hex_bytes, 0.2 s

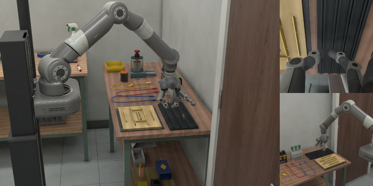R 172 846 1885, 4 100 1, 99 -4 15, 9, tips 0 -17 176, 30 123 159, 0 15 178, -30 125 157. Base. Camera 911, 0 38 93, 100 -1 0

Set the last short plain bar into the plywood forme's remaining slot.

720998818800800800F0F8008008008008087F4800800800800800800800800800
